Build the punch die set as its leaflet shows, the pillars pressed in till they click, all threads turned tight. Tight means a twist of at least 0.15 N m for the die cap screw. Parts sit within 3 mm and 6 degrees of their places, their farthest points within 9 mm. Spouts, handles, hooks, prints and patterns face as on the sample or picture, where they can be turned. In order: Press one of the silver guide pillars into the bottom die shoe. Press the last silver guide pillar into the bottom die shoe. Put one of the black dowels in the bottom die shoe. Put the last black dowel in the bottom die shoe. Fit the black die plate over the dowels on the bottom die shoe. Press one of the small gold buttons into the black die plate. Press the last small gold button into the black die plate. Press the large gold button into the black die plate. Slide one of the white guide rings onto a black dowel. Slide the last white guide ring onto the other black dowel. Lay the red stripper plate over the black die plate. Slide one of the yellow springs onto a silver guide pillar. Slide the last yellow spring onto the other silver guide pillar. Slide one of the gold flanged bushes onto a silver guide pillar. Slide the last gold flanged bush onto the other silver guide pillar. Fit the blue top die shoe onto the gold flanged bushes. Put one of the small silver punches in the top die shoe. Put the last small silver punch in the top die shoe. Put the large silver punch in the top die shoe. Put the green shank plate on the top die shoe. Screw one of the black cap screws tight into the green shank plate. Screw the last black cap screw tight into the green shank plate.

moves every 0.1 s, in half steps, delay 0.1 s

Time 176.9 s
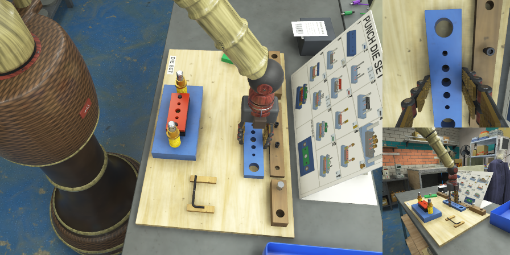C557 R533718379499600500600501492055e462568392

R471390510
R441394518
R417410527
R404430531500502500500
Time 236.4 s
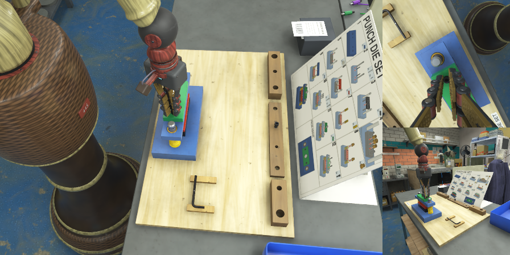C557 R476687386501600500430501572010e424526397

R496498498501622501500
R496498498501620499500
R496498498501620499500
R497498500501622499500
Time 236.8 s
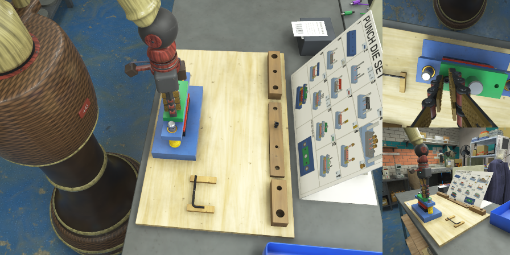C557 R476687386500600500512500599010e424526397

R497498500500622500500
R497498500500622500500
R497498500501622499500
R497498500501620499500
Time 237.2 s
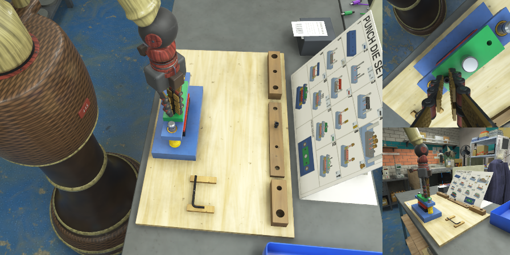C557 R475687386500600499585500553010e424526397

R497498500501620499500
R497498500501622499500
R497498500501622499500
R497498500501620499500
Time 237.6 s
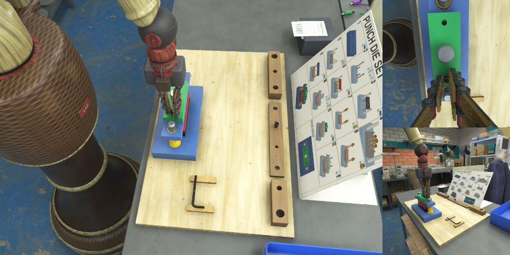C557 R475687387500600500595500467010e424526397

R499498499501620499500
R499498499501622499500
R499498499501622499500
R499498499500614500510
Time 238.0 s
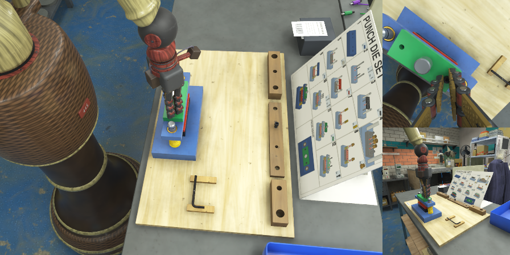C557 R476687387500600500534500406010e424526397

R499498499500572500500
hold
R499498499501504499500
hold
